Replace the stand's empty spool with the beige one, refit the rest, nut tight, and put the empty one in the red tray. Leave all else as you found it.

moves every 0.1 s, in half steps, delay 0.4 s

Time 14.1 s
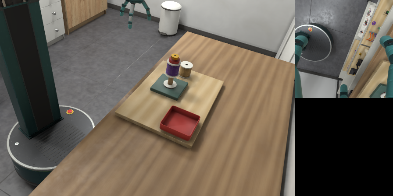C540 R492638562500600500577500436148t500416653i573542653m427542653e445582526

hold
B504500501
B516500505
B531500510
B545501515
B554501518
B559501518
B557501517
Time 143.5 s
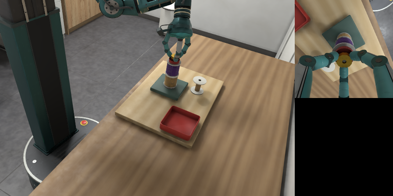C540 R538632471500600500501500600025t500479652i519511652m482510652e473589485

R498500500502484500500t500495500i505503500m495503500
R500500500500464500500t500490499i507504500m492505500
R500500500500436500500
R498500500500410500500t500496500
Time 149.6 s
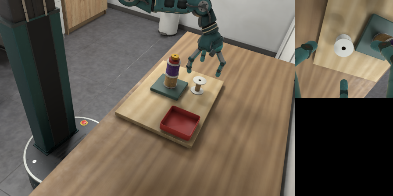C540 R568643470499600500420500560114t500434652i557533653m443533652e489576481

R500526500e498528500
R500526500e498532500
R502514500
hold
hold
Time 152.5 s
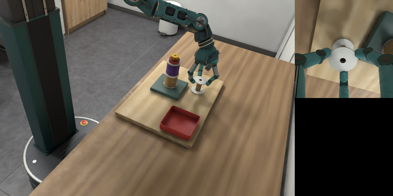C540 R569658470500600500420500560051t500463652i528516652m472516652e493576481

R461464416500504500500
R456474404500506500500
R456482400500506502500
R454492399500506502500
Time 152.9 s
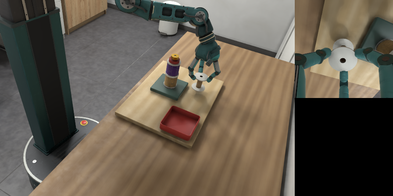C540 R567650466500600500421500561051t500463652i528516652m472516652e487582479

R456498398500506500500
R456504400500504500500
R458504406500504500500
R463510420500504500500
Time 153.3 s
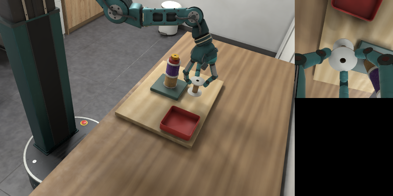C540 R558644447500600500423500564051t500463652i528516652m472516652e479589471

R470514436498504500500t500509497m513494496
R479516457m513494496
R489514477500502500500m513494496
R495508490m514494496
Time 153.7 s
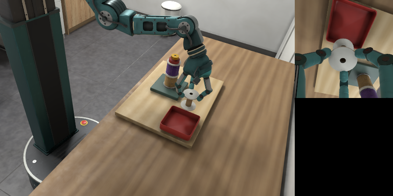C540 R549644426500600500425500566051t500463652i528516652m472516652e474591462

Rm514494495
Rm514494495
Rm514494495
R500502500m514494495
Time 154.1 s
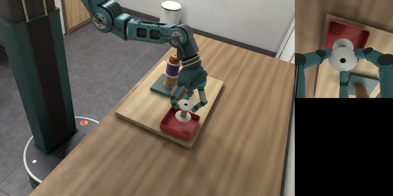C540 R544647416500600500427500568051t500464652i528516652m472516652e472591458

R500508500m514494495
R500518500m514494495
R500532500m514494495
R500540500m514494495
R500536500m514494495
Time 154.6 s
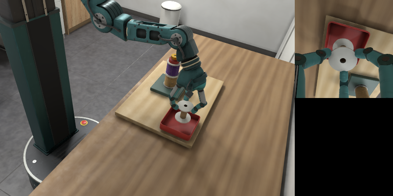C540 R544648415500600500427500568051t500464652i528516652m472516652e472591457

R500526500m514494495
Rm514494495
Rm514494495
R500500500m514494495
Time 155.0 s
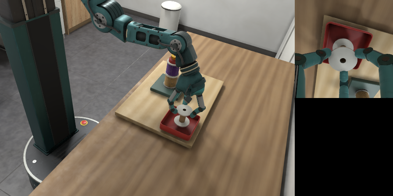C540 R544654415500600500427500568051t500464652i528516652m472516652e472591457

Rm514494495
Ri485493495m514495495
Rt500507499i489494497m511496497
R500502500t500502499i496498499m504499499
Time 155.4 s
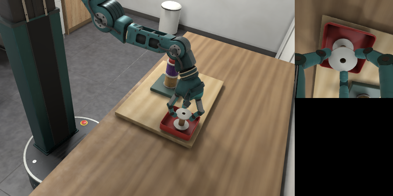C540 R544657415500600500427500568051t500464652i528516652m472516652e473590457

R500506500t500499500i501500500m499500500
Rt500499500m499501500
Rt500498500i501501500m499501500
Rt500498500i502501500m498501500
Rt500494500i506504500m494504500
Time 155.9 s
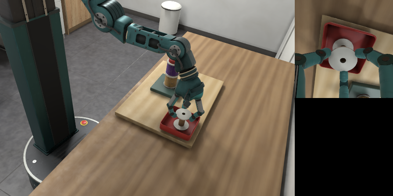C540 R544658415500600500427500568052t500463652i529517652m471517652e473590457

R500498500t500489500i511507500m488507500
R500492500t500486500i514508500m486508500
R500482500t500491501m489506500
R498470502
R494452504
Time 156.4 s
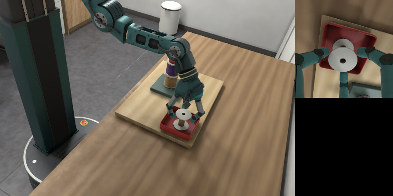C540 R544658415500600500427500568063t500457652i534520653m467519652e473590457

R486438509
R475424514
R463420518
R461428520
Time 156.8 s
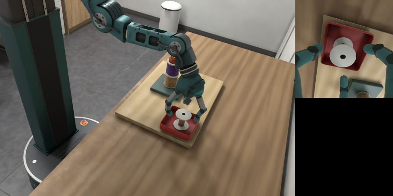C540 R544653416500600500427500568089t500446653i546526653m454526652e472591457

R465442520
R475460516
R484476509
R492490504
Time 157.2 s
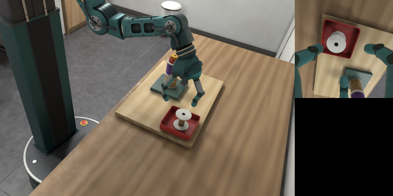C540 R538637419501600500427501568090t500446653i546527653m454527652e468594460

hold
hold
hold
hold
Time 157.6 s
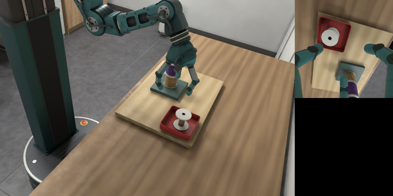C540 R533630421501600500427501568090t500446653i546527653m454527652e465596461

hold
hold
hold
hold
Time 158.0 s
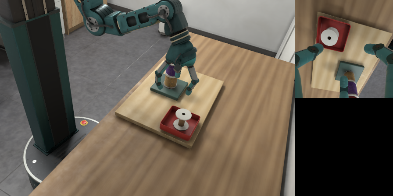C540 R533630422500600500427500568090t500446653i546527653m454527652e465596461

hold
hold
hold
hold
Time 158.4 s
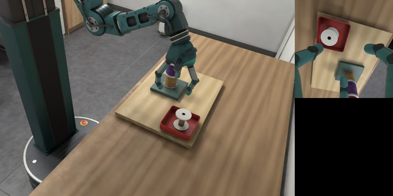C540 R533630422500600500427500568090t500446653i546527653m454527652e465596461

done
